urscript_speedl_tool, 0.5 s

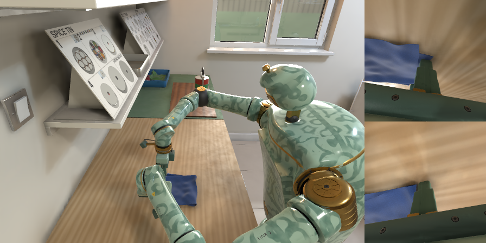R -66 664 771, 0 100 0, 4 0 100, 0. L -80 659 636, 2 86 51, -100 0 4, 0. Base. Camera 676, 1 47 88, 100 -2 0

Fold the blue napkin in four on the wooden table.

speedl(in_tool([-0.001, 0.000, -0.014, 0.00, 0.01, 0.00]), a=5) # right
rq_move(220) # right
speedl(in_tool([0.000, 0.001, -0.001, 0.00, 0.00, 0.00]), a=5) # left
rq_move(255) # left
set_base([0.000, 0.000, 0.000])
